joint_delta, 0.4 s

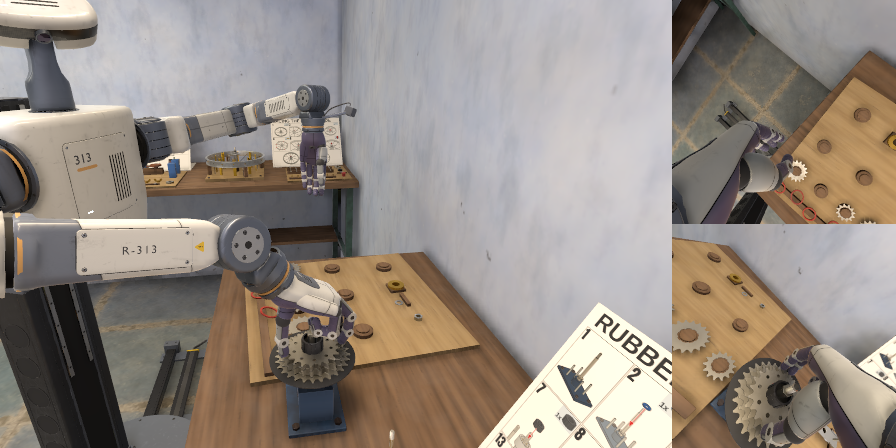R joints 100 49 -110 102 81 -41 23, 593 -161 132, 0 1 -100, 81 59 1, 77, tips 15 1 124, 24 93 126, 7 93 125, -10 40 64, -21 40 56. L joints 97 77 -82 106 100 -100 131, 470 363 239, 12 -67 -74, 13 -73 68, 31, tips 24 -57 117, 21 -103 125, 4 -103 125, -12 -104 122, -28 -102 103. Torso joints 682. Base. Camera 734 -654 526, -19 91 -36, 98 21 0

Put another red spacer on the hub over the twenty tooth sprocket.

R502501502501503497499502t500498500i500501500m500501500r499500502l500500502 L500500500500500500500499t500500500i500500500m500500500r500500500l500500500 B500500500
